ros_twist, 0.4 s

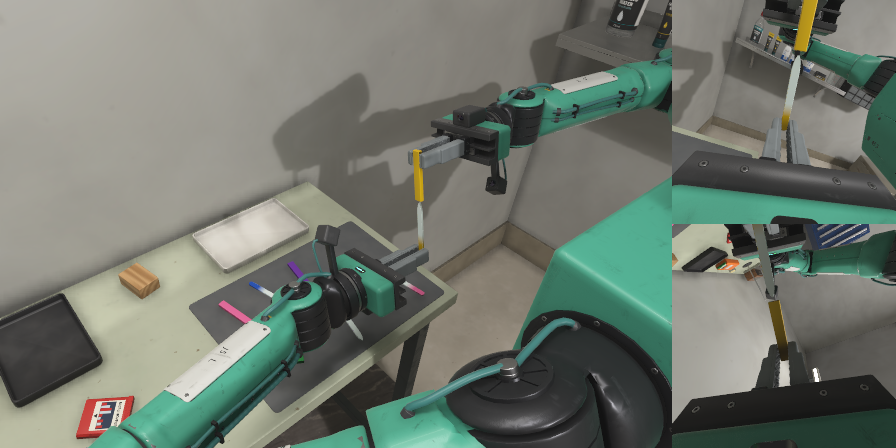R 418 25 306, 0 100 -1, -97 0 26, 12. L 379 42 161, 0 -100 0, -97 0 26, 8. Camera 16 495 684, 60 -48 -64, -60 -80 5

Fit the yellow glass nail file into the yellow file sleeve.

right_twist: {linear: {x: 0.000, y: 0.000, z: 0.000}, angular: {x: 0.00, y: 0.00, z: 0.00}}
right_gripper: {position: 0.000}
left_twist: {linear: {x: 0.006, y: 0.001, z: 0.013}, angular: {x: -0.02, y: -0.01, z: -0.02}}
left_gripper: {position: 0.000}
